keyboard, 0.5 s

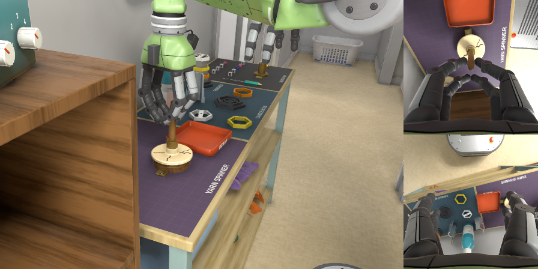R 159 171 783, 0 100 0, -56 0 -83, 126, tips 18 -74 147, 18 74 147, -18 74 147, -18 -74 147. L -50 271 647, 0 100 0, 85 0 -52, 12, tips 18 14 147, 18 -14 147, -18 -7 146, -18 8 146. Camera 386, 2 43 90, 100 -5 0

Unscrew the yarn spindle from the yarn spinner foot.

L> a8 w17 e59 z8 thumb 0 4 1 index 0 -4 1 middle 0 -10 1 ring 0 9 1
